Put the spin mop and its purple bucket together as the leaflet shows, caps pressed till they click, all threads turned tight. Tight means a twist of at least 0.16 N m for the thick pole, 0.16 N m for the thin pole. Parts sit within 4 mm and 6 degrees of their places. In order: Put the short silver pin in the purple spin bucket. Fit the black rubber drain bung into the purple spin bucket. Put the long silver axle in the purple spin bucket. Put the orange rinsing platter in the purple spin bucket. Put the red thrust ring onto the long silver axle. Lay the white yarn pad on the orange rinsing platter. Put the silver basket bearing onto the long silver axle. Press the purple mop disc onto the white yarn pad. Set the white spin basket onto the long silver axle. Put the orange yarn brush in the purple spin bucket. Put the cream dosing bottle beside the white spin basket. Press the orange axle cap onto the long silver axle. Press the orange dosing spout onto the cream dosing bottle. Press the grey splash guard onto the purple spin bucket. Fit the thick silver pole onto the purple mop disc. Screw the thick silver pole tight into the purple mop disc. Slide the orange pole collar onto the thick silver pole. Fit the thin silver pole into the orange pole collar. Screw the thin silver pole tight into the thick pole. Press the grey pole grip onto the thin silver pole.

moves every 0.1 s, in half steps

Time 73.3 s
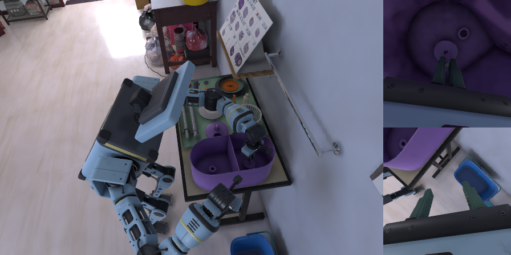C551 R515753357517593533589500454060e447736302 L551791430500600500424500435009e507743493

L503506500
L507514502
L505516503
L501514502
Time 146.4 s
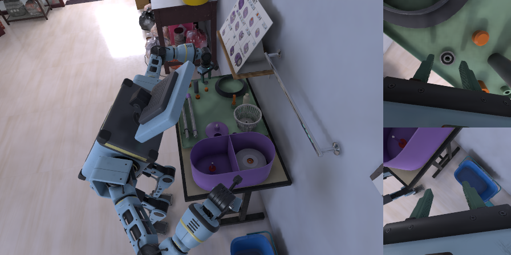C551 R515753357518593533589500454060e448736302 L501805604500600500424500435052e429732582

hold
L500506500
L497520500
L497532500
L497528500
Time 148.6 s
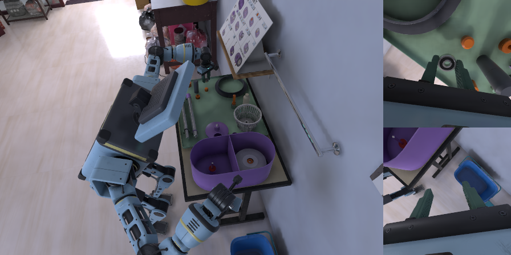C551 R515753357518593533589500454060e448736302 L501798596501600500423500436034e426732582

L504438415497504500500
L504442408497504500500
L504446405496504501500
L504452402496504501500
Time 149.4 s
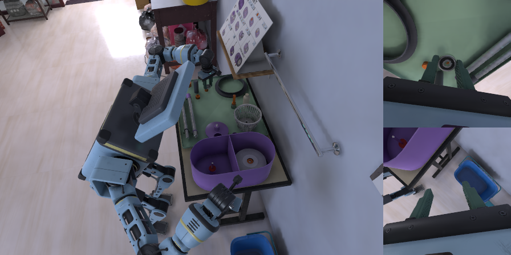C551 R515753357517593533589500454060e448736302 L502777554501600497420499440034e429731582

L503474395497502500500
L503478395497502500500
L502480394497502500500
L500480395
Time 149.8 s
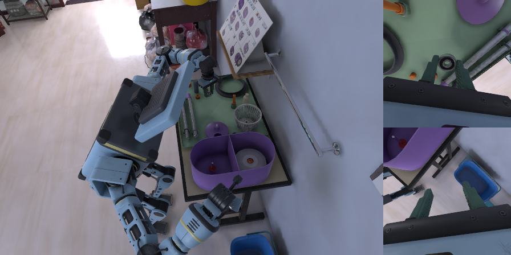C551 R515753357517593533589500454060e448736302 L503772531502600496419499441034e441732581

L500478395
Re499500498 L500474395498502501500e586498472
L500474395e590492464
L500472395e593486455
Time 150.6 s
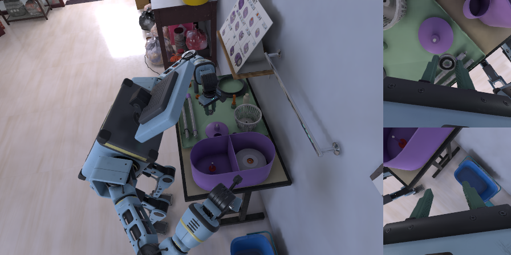C551 R515753357517593533589500454060e448736302 L503761485501600496420499441034e480729561

L499486393498498501500
L499492393e569478411
L499500393501498502500
L498506395503496500500
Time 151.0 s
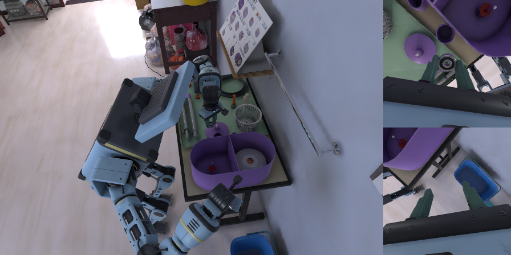C551 R515753357517593533589500454060e448736302 L503760462500600497421499439034e496725541

L498514395
L499520396500496500500
L499530399501496502500
L497542403503496500500
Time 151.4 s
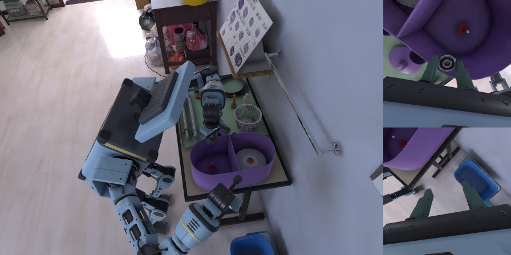C551 R515753357517593533589500454060e448736302 L502766440500600499423499437034e505725518

L498554410502496499500e516516413
L498566423500496500500e510524431
L499572449
L500566472
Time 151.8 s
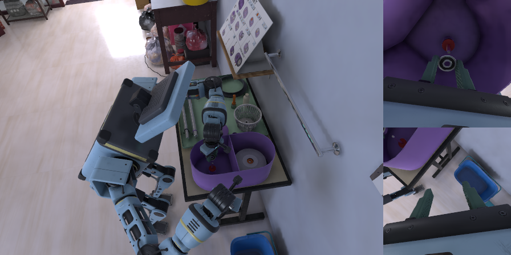C551 R515753357517593533589500454060e448736302 L502780425500600500424500435034e507731502

L501540489
hold
hold
hold
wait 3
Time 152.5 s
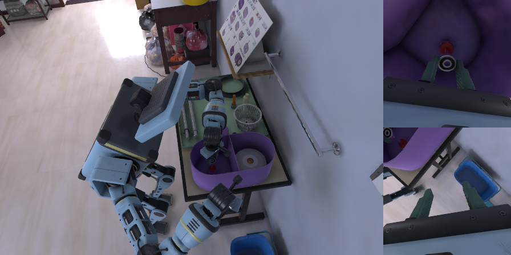C551 R515753357517593533589500454060e448736302 L502783424500600500424500435034e508734501

L501500502
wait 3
L500506500
L500514500
L500516500
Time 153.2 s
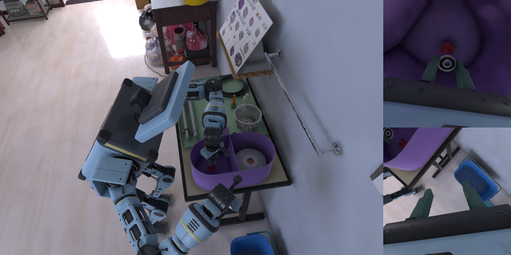C551 R515753357517593533589500454060e448736302 L502785425500600500424500435034e508735502

L500516500
L500516500
L500514500
hold
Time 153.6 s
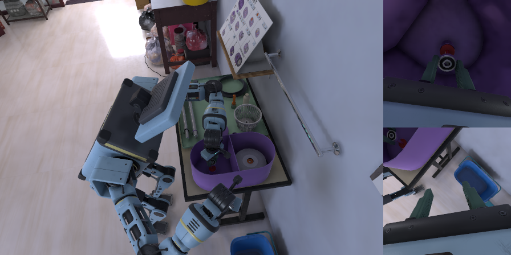C551 R515753357517593533589500454060e448736302 L502788425500600500424500435034e507737502

L500502500
hold
hold
hold
L500518500
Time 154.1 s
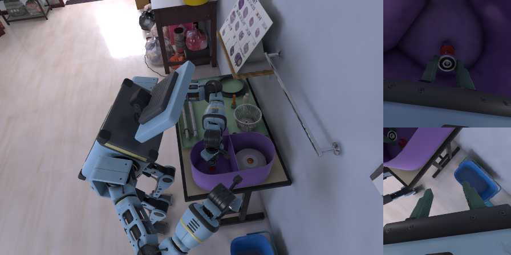C551 R515753357518593533589500454060e448736302 L502789425500600500424500435034e507737502

L500536500
L500546500
L500544500
L499534498
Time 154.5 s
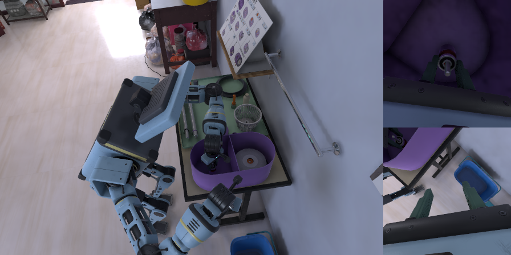C551 R515753357517593533589500454060e448736302 L502798424500600500424500435034e507742502

L500522500e499504496
L500510500
L500502500
hold
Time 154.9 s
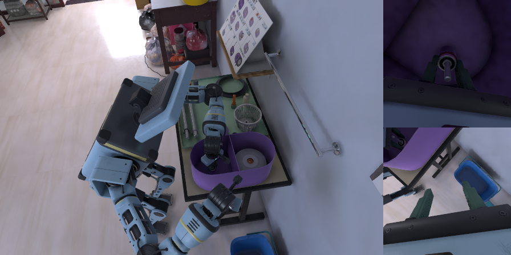C551 R515753357517593533589500454060e447736302 L502800424500600500424500435034e507743501

hold
L500500500500500500514
hold
hold
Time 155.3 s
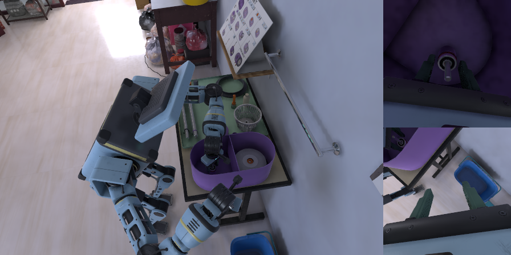C551 R515753357517593533589500454060e447736302 L502800424500600500424500435048e507743502

hold
L500482500
L501450502
L501420504
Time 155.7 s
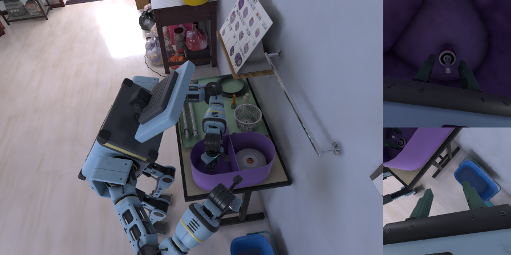C551 R515753357517593533589500454060e447736302 L502793425500600500424500435048e507740502

L501406507
L504404520502502499503
L508408538500506497500e497448534
L511420556500508497500e493452553
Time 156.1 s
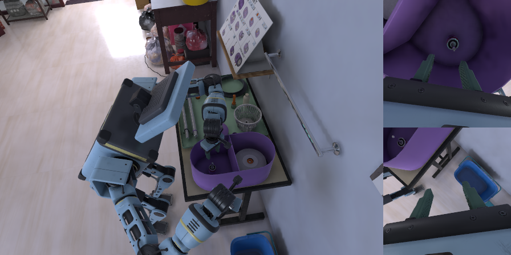C551 R515753357517593533589500454060e448736302 L503773431502600499422501437051e507729506

L514430572500508497500e487460568
L516446584
L515466592500504500500
L514484598
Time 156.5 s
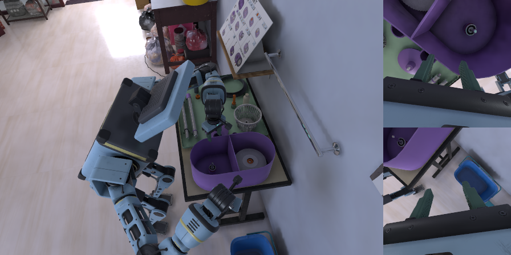C551 R515753357517593533589500454060e447736302 L506762449503600499420502440051e503724523

L514504601
L513524596
L512538592501498502500
L511550588501496502500e452522580
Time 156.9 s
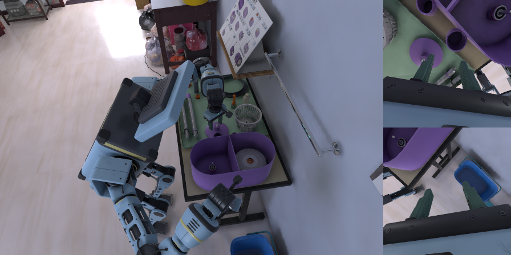C551 R515753357518593533589500454060e447736302 L509768470502600499420501440051e495729543

L510560583501494502500
L509566579501494502500
L509568576503494503500
L509566566503494503500
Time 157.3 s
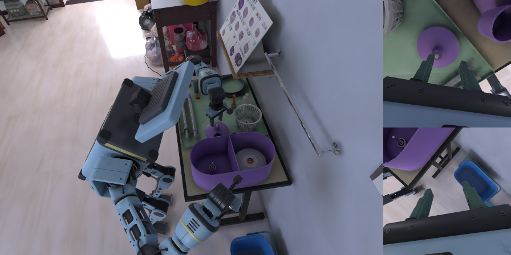C551 R515753357518593533589500454060e448736302 L511783487500600500423500436051e484735557

L507560552
L504542533
L502518514
hold
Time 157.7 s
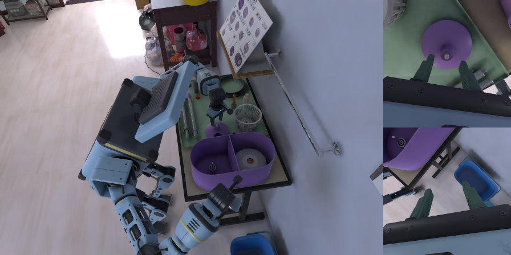C551 R515753357518593533589500454060e448736302 L512790493500600500424500435051e478739562

hold
hold
L500534500
L502566499
L502564499499500498500
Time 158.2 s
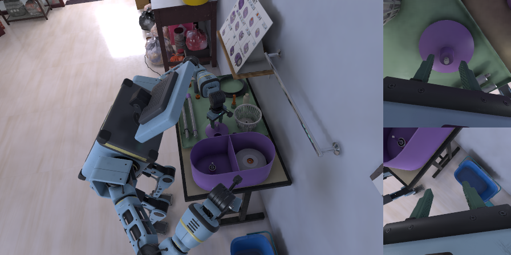C551 R515753357518593533589500454060e448736302 L512797493500600500424500436051e478741562

L501542502
L500522503
L500506500e502492499
Le502492499
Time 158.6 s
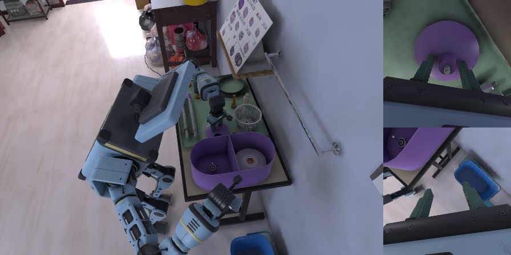C551 R515753357518593533589500454060e448736302 L512803493500600500424500436051e478743562

L502500499500500500460
L500502500498500501460
L500500500498500501460
L500498500500500500490
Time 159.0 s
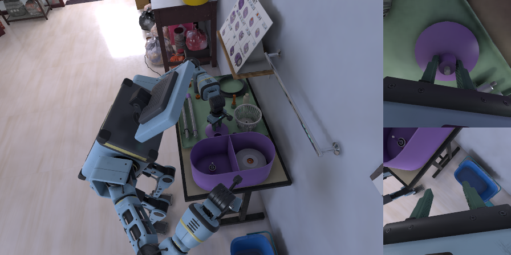C551 R515753357517593533589500454060e447736302 L512803493500600499424499435034e478743562

L500498500502500499490
L500500500500500500490
hold
hold
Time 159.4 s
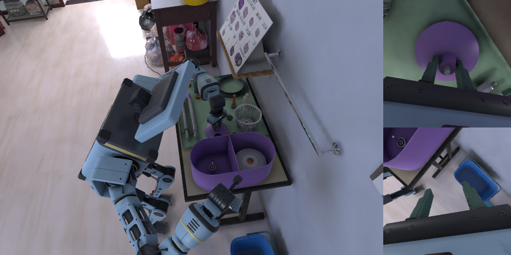C551 R515753357517593533589500454060e447736302 L512803493500600499424500435034e478743562

hold
hold
L500464500
L503430497
L509408492500502497500
